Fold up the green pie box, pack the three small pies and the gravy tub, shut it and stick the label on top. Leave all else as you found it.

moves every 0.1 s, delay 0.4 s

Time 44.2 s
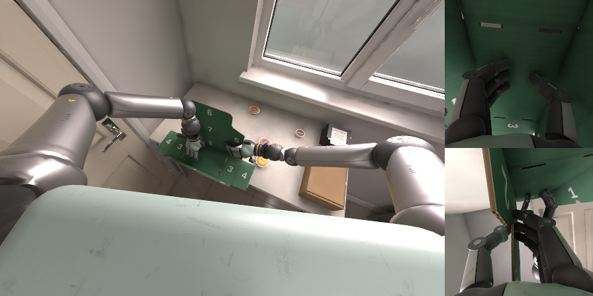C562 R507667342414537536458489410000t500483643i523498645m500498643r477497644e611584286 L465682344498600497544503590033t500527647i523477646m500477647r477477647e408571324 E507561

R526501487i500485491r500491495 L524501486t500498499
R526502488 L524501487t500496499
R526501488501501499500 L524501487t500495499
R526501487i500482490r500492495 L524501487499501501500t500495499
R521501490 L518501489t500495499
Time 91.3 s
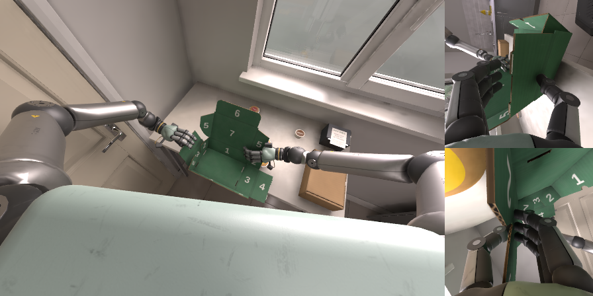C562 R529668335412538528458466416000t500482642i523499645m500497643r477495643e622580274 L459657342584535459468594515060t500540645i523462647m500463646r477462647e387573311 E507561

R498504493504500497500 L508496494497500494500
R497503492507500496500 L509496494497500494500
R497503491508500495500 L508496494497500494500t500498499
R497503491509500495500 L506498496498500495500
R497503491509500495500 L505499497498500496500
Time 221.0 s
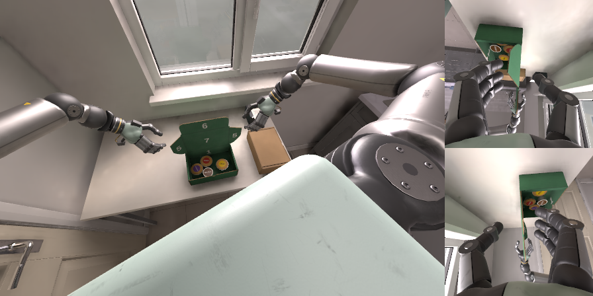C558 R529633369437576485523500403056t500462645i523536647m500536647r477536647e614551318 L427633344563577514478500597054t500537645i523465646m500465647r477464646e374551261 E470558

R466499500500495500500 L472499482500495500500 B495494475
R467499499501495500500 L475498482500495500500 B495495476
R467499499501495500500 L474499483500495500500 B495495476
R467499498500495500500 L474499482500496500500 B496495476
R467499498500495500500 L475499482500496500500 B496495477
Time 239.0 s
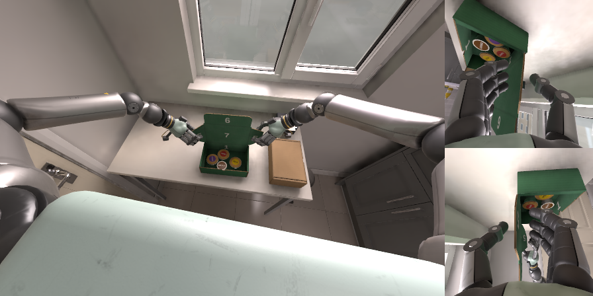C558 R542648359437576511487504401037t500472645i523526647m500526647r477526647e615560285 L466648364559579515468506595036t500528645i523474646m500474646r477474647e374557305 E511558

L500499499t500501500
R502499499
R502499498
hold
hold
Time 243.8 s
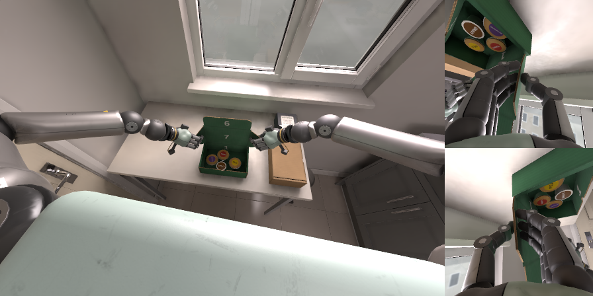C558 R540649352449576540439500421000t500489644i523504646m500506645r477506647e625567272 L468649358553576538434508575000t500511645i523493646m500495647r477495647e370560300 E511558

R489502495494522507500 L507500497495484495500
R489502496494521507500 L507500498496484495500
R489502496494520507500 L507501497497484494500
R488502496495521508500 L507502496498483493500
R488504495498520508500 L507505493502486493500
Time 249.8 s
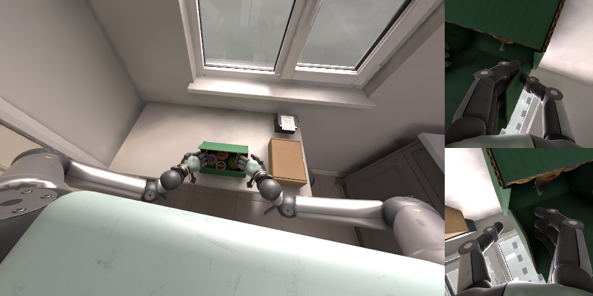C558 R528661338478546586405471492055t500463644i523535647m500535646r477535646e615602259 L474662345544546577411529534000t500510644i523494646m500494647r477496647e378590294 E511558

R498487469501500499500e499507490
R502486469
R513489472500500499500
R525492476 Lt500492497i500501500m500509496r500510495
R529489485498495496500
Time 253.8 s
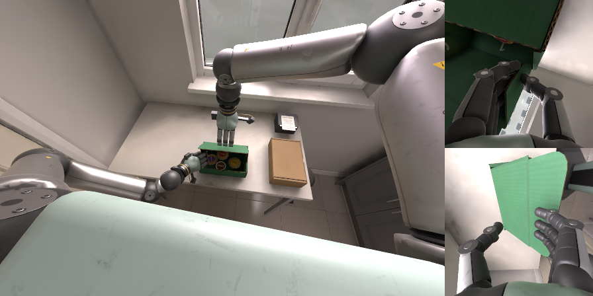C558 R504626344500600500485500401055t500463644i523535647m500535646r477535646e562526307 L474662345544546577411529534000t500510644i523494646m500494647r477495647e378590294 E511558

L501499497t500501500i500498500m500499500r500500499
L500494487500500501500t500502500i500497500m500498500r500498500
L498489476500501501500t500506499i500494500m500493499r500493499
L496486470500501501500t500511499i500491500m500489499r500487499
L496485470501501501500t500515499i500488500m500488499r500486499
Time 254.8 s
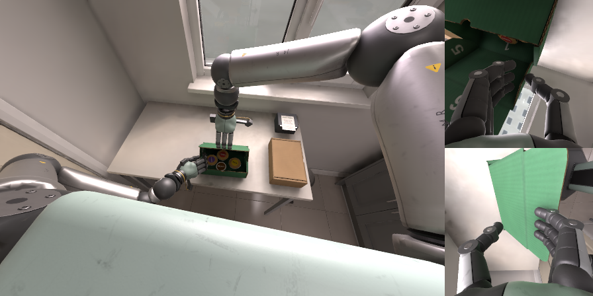C558 R503629343500600500486501401055t500463644i523535647m500535646r477535646e562527308 L472657334544547576411527535021t500522644i523484646m500483646r477483646e375590289 E511558

L472502494502513498500i500490500m500490500r500491500
L484506498503520497500t500504500i500494500m500494500r500494500
L497507500503525497500
L504508501503527497500
L505508502503527497500
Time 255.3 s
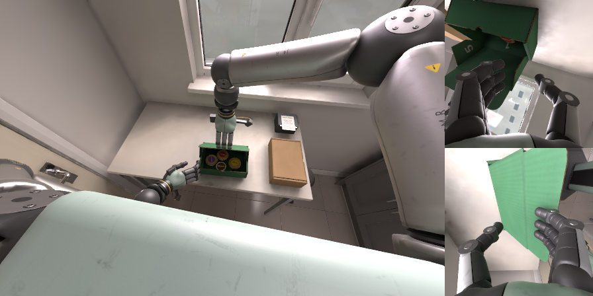C558 R503629343500600500486500401055t500463644i523535647m500535646r477535646e562528308 L461652323548546575412526540055t500538645i523466646m500466647r477465646e366581281 E511558

L505508503503527497500
L506507503503528497500
L506507502503528497500
L507506503504526497500
L515506503503522497500
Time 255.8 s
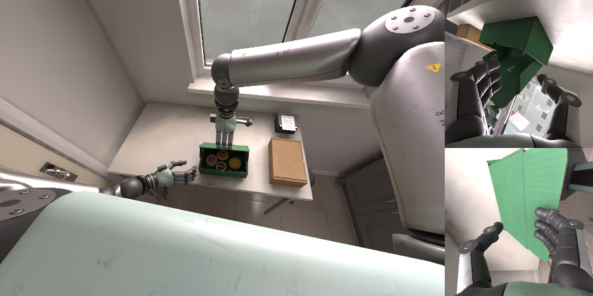C558 R503629343500600500486500401055t500463644i523535647m500535646r477535646e562528308 L459656323578539550439527574065t500542645i523460646m500460647r477460646e360567278 E511558

L523505504502517498500e518513529
L528505503501510499500e517511526
L528505503
L519509503
L508511504
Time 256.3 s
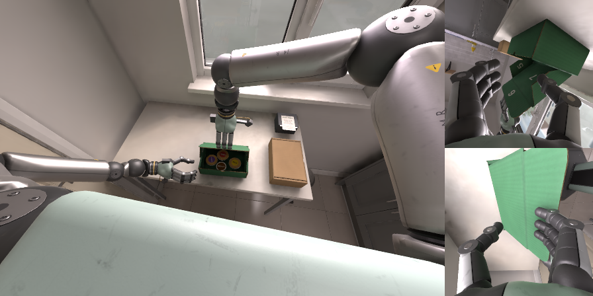C558 R503629343500600500486500401055t500463644i523535647m500535646r477535646e562527307 L463660324594532510482524595065t500542645i523460646m500460647r477460646e365570286 E511558

L502508502
L501503500
hold
hold
hold
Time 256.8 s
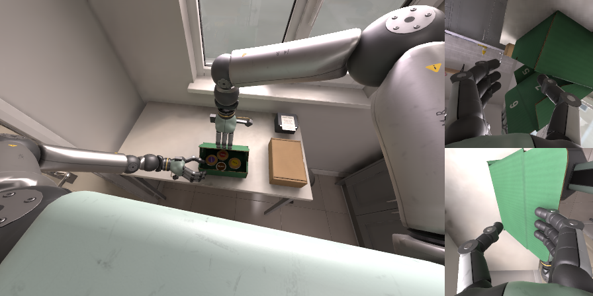C558 R503629343500600500486500401055t500463644i523535647m500535646r477535646e562527307 L473665326595531502491524597065t500542645i523460646m500460647r477460646e372576295 E511558

hold
L501500499
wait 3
L501501499
L501502499
hold
L501502498
hold
hold
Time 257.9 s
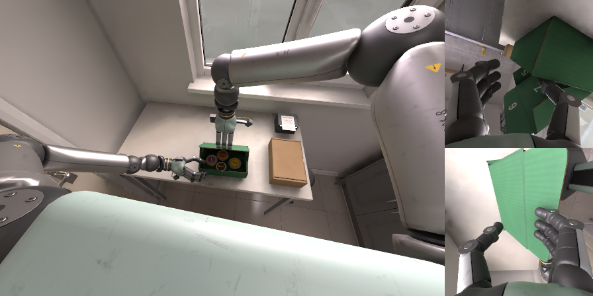C558 R503629343500600500486500401055t500463644i523535647m500535646r477535646e562528307 L474666327595531502490523597064t500542645i523460646m500460647r477460646e373577296 E511558

hold
R500506492 L501503498
R500512485500499500500 Lt500502500
R499514482i500502501
R500515483
R500516484504500500500m500500501
R500516485508500499500
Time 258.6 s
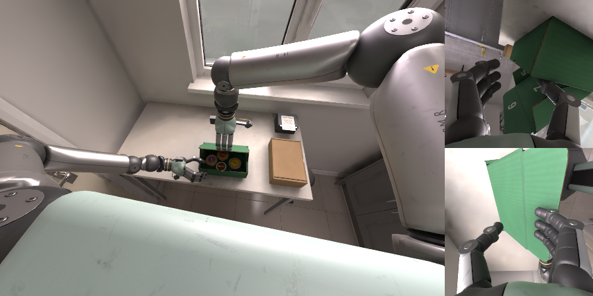C558 R503631341500600500487500401055t500463644i523535646m500535646r477535646e562528308 L474666327595531502490522597064t500541645i523460646m500460647r477460646e373577296 E511558

R500515486514500499500 Lt500503501
R500515488520500498500
R500511490522500498500i500505501e482498500
R500508492523500498500i500506501m500503501r500502501e475498500 L500503499t500503500
R500507494523500498500i500507501m500504501
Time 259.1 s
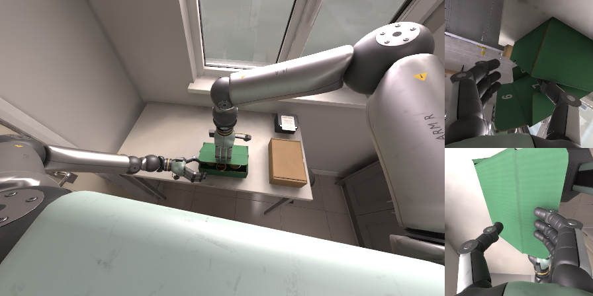C558 R502638334502600508487508401054t500463644i523533647m500534646r477534646e563532309 L474667327595531503490522597064t500541645i523460646m500460647r477460646e373577296 E511558

R500508496522500498500i500507501m500505501r500502501
R501510501517500498500i500507500m500505500 Lt500503500
R502512506510500499500m500505500
R503512512497500500500i500503500 L501503499
R504512515485500501500i500498500m500501500r500502500 Lt500503500
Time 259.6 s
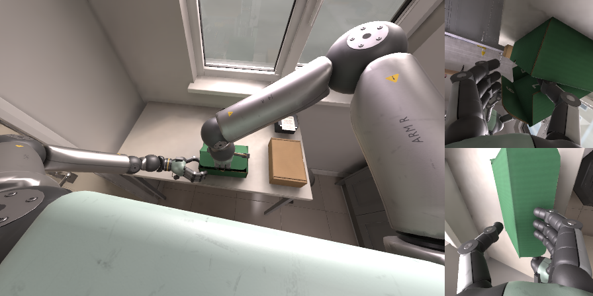C558 R501642331506589546489547412053t500463644i523534647m500533647r477535647e554532309 L474666328595531502490522597064t500542645i523460646m500460647r477460646e373578296 E511558

R504510517480500502500i500496500m500498500r500502500
R503507516479500503500
R503506514479500503500
R502506513480500502500i500497500m500497500
R502504510487500501500i500496500r500499501
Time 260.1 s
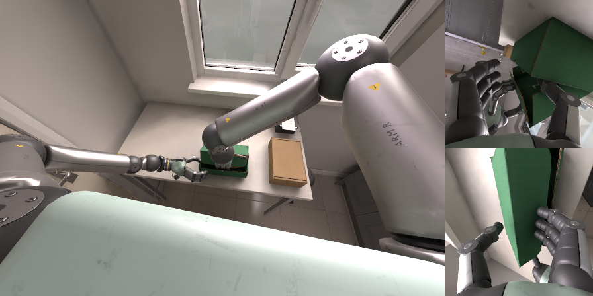C558 R502648335506590543489543411058t500463644i523539647m500538647r477537647e553536310 L474666328595531502490522597064t500542645i523460646m500460647r477460646e373578297 E511558

Rm500496500r500498501
Rr500497500
Ri500496500m500496500
Ri500496499r500497499 L499502498t500499500i500502500m500502500r500502500
Ri500496499m500496499 L491497496498499500500t500495500i500505500m500504500r500505500
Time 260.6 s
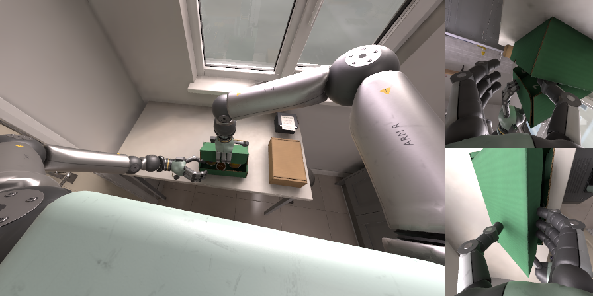C558 R503651339502599513488513402057t500463644i523538647m500538647r477538647e560540310 L474666327595531503490522597064t500542645i523460646m500460647r477460646e373578296 E511558

Rr500497499 L479492495t500496500i500502500m500502500r500502500
Ri500497500r500498500 L465489500t500492499i500504500m500504500r500504500
Rm500498500 L457489509500501502500t500488498i500506499m500506499r500506499
R501499499i500499500 L464494526501503507500t500489498i500507499m500507499r500507499
Rm500499500 L478500542502505512500t500502500i500500501m500499500r500500501
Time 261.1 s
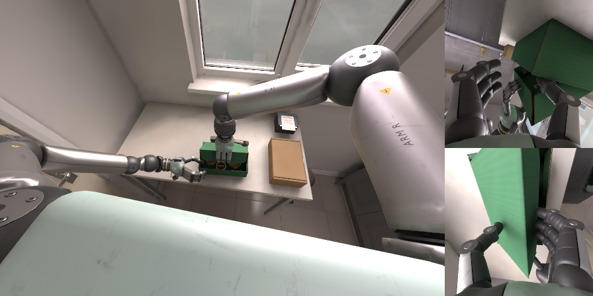C558 R502651339502599513488513402055t500463644i523535646m500535646r477536646e560540310 L471665327595531503489523597061t500540645i523462646m500462647r477462646e372577295 E511558

Ri500500501 L488503552503506515500i500497501m500497501r500497501
Rt500501501m500500501 L493505553504507516500
L493505553504507517500t500504501m500499500e526491539
Ri500501500 L493505552504506517500e531491542
L493505553504506517500
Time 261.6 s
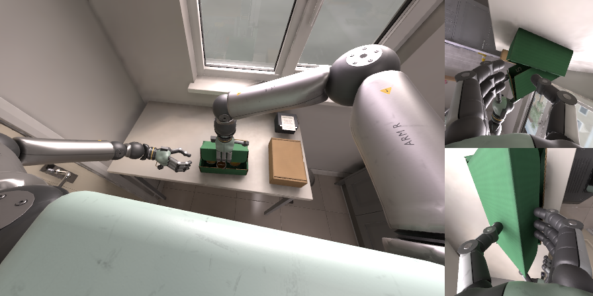C558 R503651340502599513488513402054t500462645i523534646m500534646r477535646e561540310 L454663340590543499491520598048t500532644i523467646m500467646r477467646e368569293 E511558

L495506552504506517500
L500507551504507519500
Rm500499500 L509509549505507521500
Rm500499500 L527511539505506522500
Rm500500499 L541513526505505523500
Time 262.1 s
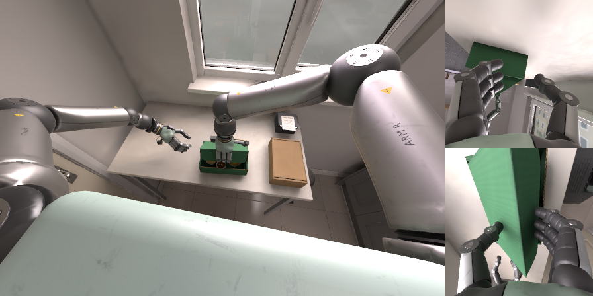C558 R503651339502599513488513402055t500463645i523535647m500535647r477535647e561540310 L450667369574567493499511599055t500537645i523465647m500465647r477465647e382564311 E511558

Rm500500499 L551514514505505522500e565506523
Rt500500499m500500499 L554514506504504520500e566512515
Rm500500501 L555515501503503519500e572516510
L553514499503502517500e574518503
L545510494503502512500
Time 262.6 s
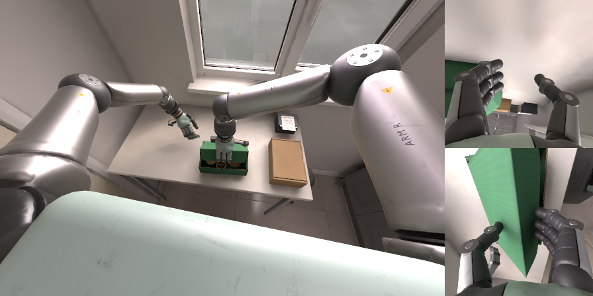C558 R502651339502599513488513402055t500463645i523535647m500535646r477536647e560540309 L462673390542590494507503600055t500537645i523465647m500465647r477464647e412562329 E511558

Rm500499500 L537507489502501507500
L528505487
L527504485
Rt500501500 L526503484
Rm500499500 L525503484
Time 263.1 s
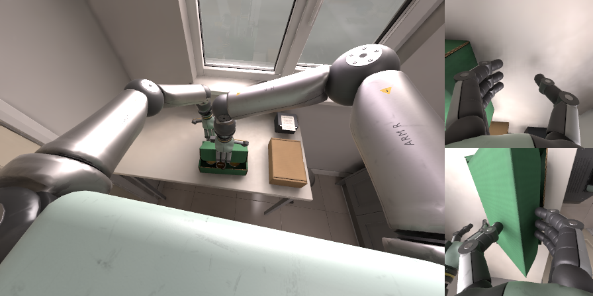C558 R502651339502599513487513402056t500462645i523536647m500536647r477536647e559540309 L487680390515599498512500599055t500537645i523465647m500465647r477464647e445568333 E511558

L516501489
hold
hold
Rm500498499 Lm500499500
R501501500
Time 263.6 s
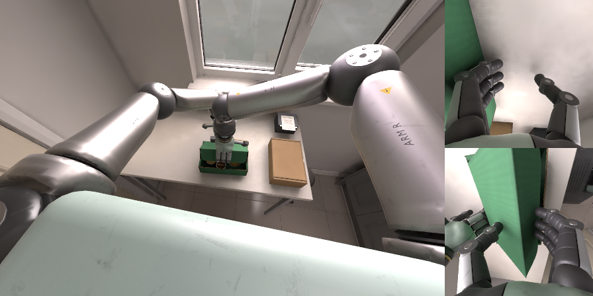C558 R502651339502599513488513402056t500463645i523536647m500536647r477536646e560540310 L501682383514599498511500599055t500537645i523465647m500465647r477465647e453570332 E511558

R502506501500499500500
R504512501500498500500m500498500 Lm500498500
R504515497505499500500i500499499
R502515493512500499500e495507501
R501515490515500498500i500498499e490507501
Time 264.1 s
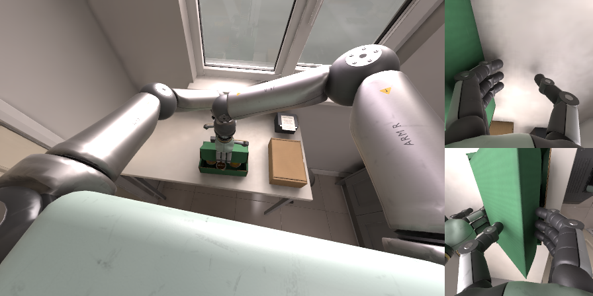C558 R502652339502599513488513402055t500463645i523536647m500536646r477536646e560540309 L501682383514599498512500599054t500537645i523465647m500465647r477465647e454570331 E511558

R501515490514500499500i500498500e489509501 Lm500498500r500498499
R501512490506500500500e495510501
R500508491497500500500
R501506493490500501500t500501500i500499500m500498500 Lm500498500r500498500
R501505495486500501500t500507500i500498500
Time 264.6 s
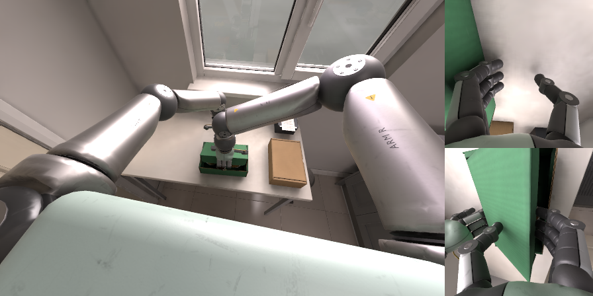C558 R503660337503596528490528405056t500462645i523536646m500536646r477536647e558544310 L501683383514599498512500599055t500537645i523465647m500465647r477465647e454570331 E511558

R501504497484500501500t500509500 Lm500499500
R501504497484500501500
R501504497484500502500i500496500m500496500r500496500 Lm500501500
R501506497484500502500t500509499m500495499r500495499 Lm500501500
R501510497485500501500t500511499i500495499
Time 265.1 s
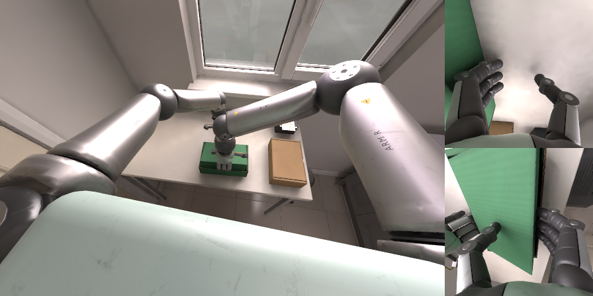C558 R503663334502598518489518402060t500459645i523537646m500537647r477536647e558546310 L501683383514599498511500599056t500537645i523465647m500464647r477464646e454570331 E511558

R501513497488500501500
R500509497493500501500t500509499i500496500m500497500r500497500 Lr500499501
Rt500496501i500502501m500503501r500503501
hold
Rt500493501i500503500 Lr500501500
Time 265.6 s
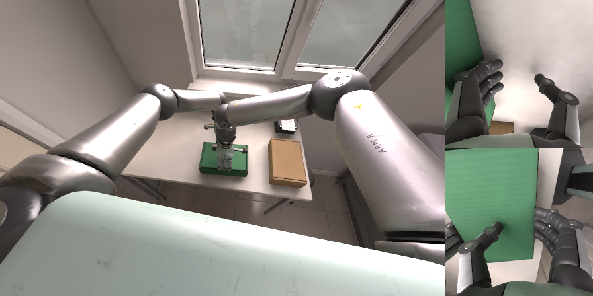C558 R503666333500600492489492401051t500465644i523534646m500533646r477533646e558550310 L501683382514599498511501599056t500537645i523465647m500464647r477464646e454570331 E511558

Rt500494501m500501500r500501500
R500504498t500494502
hold
Rt500493502
R500504498 L499500499
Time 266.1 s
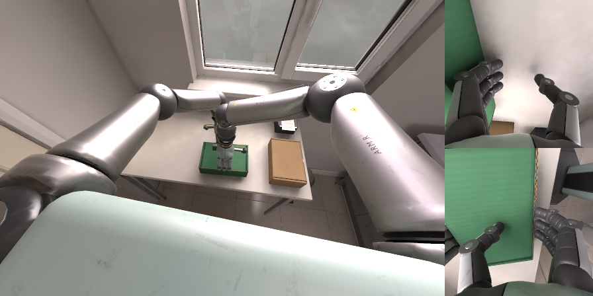C558 R503667333499599489489489401053t500465644i523535647m500535647r477535647e557552310 L501683383514599498511500599055t500537645i523465647m500465647r477464647e454570332 E511558

hold
Rt500493501
Rt500492501 Lr500501499
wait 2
R500491497t500501501i500497500m500496500r500496500 L500480505t500503500i500496500m500496500r500495500
R501479495t500506500i500493500m500493500r500493500 L501460512500499501500t500507500i500493500m500493500r500490500
R508471495499504502500t500512500i500490500m500490500r500490500 L500447514501496501500t500510500i500490500m500490500r500488500
R517472494499509503500t500512500i500489500m500490500r500493500e531483498 L500448506500492501500t500512500i500489500m500489500r500489500
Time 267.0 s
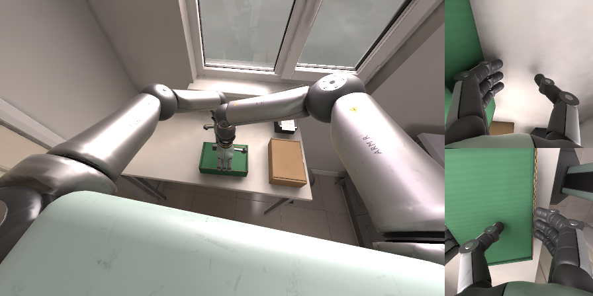C558 R502666333499599490489490401054t500464645i523535646m500535647r477535647e557552311 L501683383514599498511500599055t500537645i523465647m500465647r477466646e454570332 E511558

R532479496499516505500t500506500i500495500m500494500r500494500e548489494 L495457495501484503500t500510500i500491500m500491500r500492500
R543489498498522507500t500505500i500496500m500496500r500495500e563498489 L492471482502478505500
R550494500498525509500t500504499 L490478478503475506500
R550495500498525509500t500502500i500499500r500498500 L490482477503474506500
R551495499498526509500t500501500i500499500 L489483476502473505500
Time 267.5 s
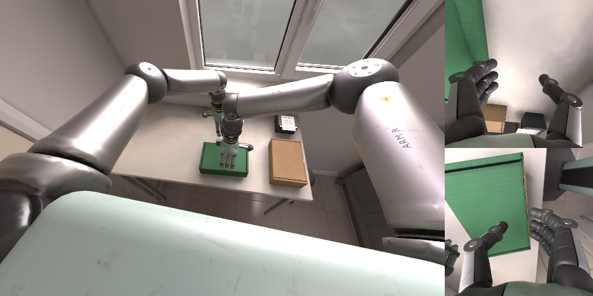C558 R507655331495599489480488403035t500473645i523525647m500525647r477526647e565545309 L501661388513599500502500600076t500547645i523454647m500454647r477453646e451558334 E511558

R549496499499526508500 L489484476502473505500
R549495499499525508500 L489484476503474505500
R549495498499525508500e549505459 L489484476503474506500e502487499
R549496499499526508500e543504457 L489484477502473506500e507479500
R548496499499526508500e538505456 L489484477502473505500e509474499
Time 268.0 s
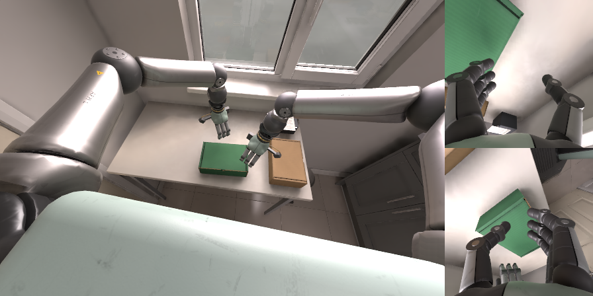C558 R533652330475597493441479422029t500476645i523523646m500523647r477522647e600546297 L495651376501600508456493590084t500552645i523450647m500450647r477450646e436550335 E511558

R549496498498526508500 L488484476502473505500e510474498
R548495498498525508500 L488486478502475505500e512478498
R548494499499525508500 L492491486501484504500e509488499
R547495500499525508500 L497497495500494501500e506497500
R547496499499526508500
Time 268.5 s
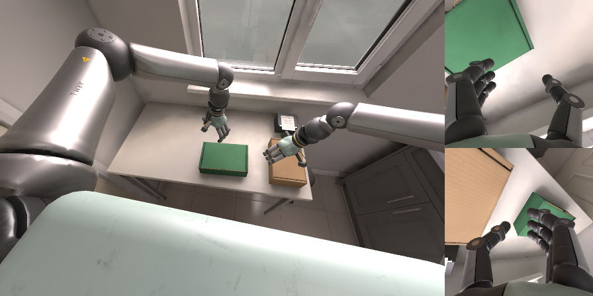C558 R558650330460592508415467458029t500476645i523522646m500522647r477522647e626549273 L488642364487599511420483558084t500552645i523450647m500450647r477450646e435541335 E511558

R546495499499526508500 L498499500500500500500
R547495498499526508500
R546495498499525508500 L499499499
R546495498499525508500
R546495499499526508500
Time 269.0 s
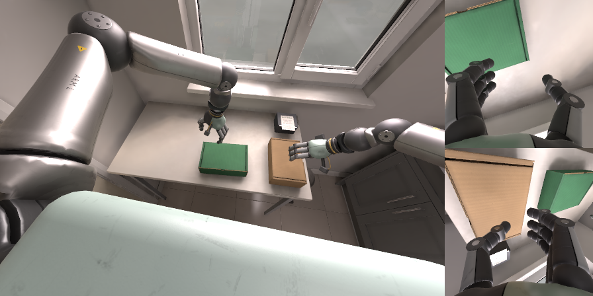C558 R585647330455585526412453502029t500476645i523522646m500522647r477522647e638552248 L486639360481598509411479541084t500552645i523450647m500450647r477450646e438535334 E511558

R546495499499525508500
R545495499499525508500
R545494499500526508500
R545494499499526508500
R545494499499525508500
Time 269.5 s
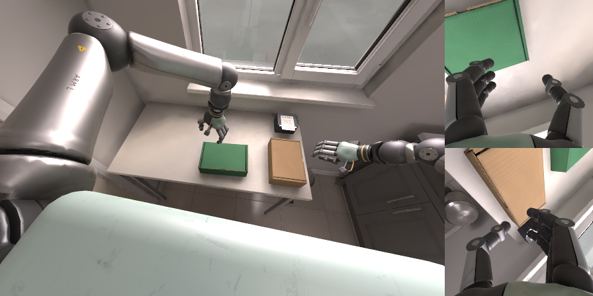C558 R610645329460579546431441542029t500476645i523522646m500522647r477522647e641554229 L486639360481598509411479541084t500552645i523450647m500450647r477450646e438535334 E511558

R540495499499522507500
R524497499500514504500
hold
hold
hold
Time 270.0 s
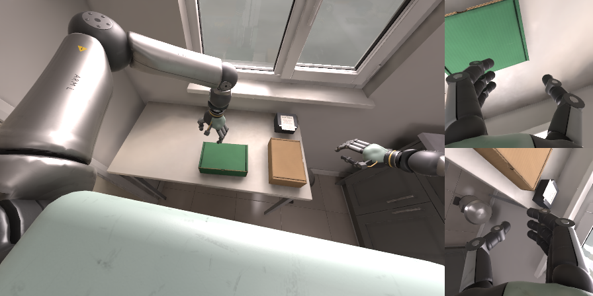C558 R636643329473575561467434567029t500476645i523522646m500522647r477522647e641553218 L486639360481598509411479541084t500552645i523450647m500450647r477450646e438535335 E511558

hold
hold
hold
R497498499
hold
hold
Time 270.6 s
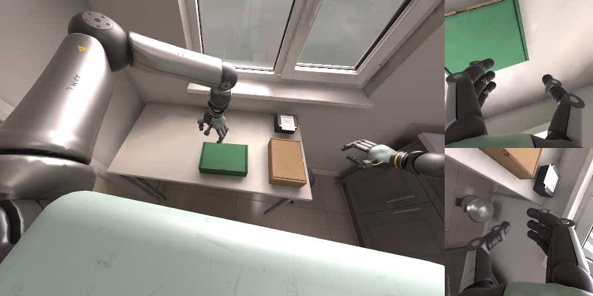C558 R640642329476574563474433570029t500476645i523522646m500522647r477522647e641553216 L486639360481598509411479541084t500552645i523450647m500450647r477450646e438535334 E511558

hold
B500499504
B500494515
B501487532
B502480549
B503475560
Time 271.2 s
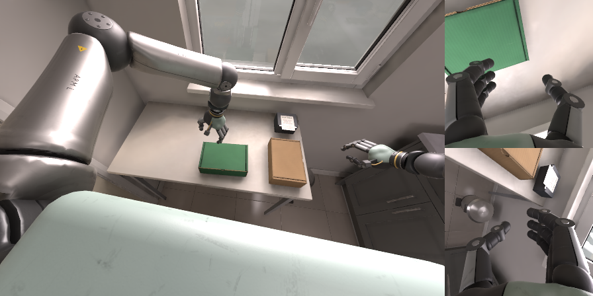C558 R639642329476574563474433570029t500476645i523522646m500522647r477522647e641553216 L486639360481598509411479541084t500552645i523450647m500450647r477450646e438535334 E511558

B504473565
B504473565
B503477558
B502482545
B501489529
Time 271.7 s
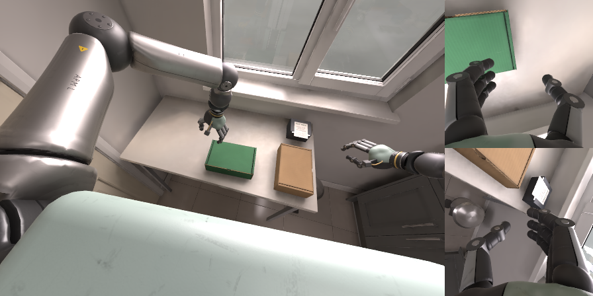C558 R640642329476574563474433569029t500476645i523522646m500522647r477522647e639553213 L486639360481598509411479541084t500552645i523450647m500450647r477450646e440535336 E511558

B500496512
hold
hold
hold
hold
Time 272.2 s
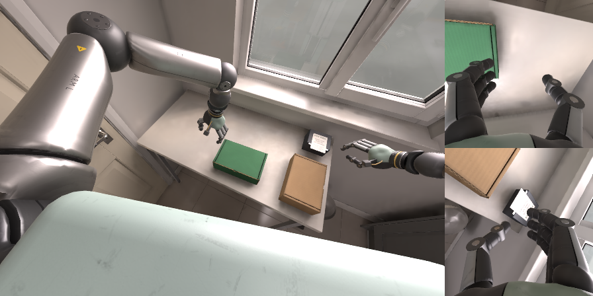C558 R639642329476574563474433570029t500476645i523522646m500522647r477522647e640553216 L485639360481598509411479541084t500552645i523450647m500450647r477450646e437535334 E511558

hold
E489499
E464499
E432498
E405497
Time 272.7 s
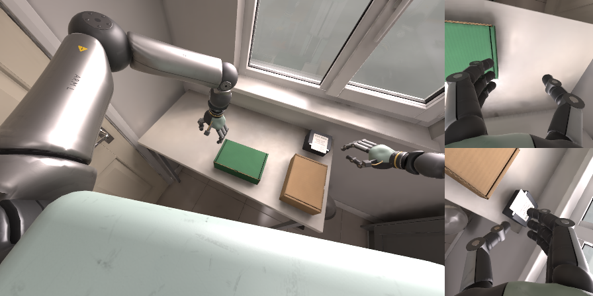C558 R639642329476574563474433570029t500476645i523522646m500522647r477522647e641553216 L486639360481598509411479541084t500552645i523450647m500450647r477450646e438535334 E511558

E396496
E409497
E439498
hold
hold
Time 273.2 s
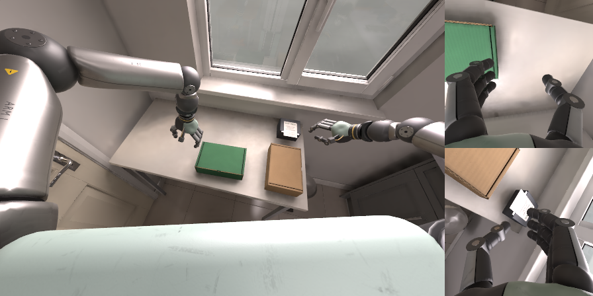C558 R606642365459574553455433559029t500476645i523522646m500522647r477522647e639553258 L450640352479598503403479514084t500552645i523450647m500450647r477450646e411535313 E494557

hold
hold
hold
hold
R493517504504500506500
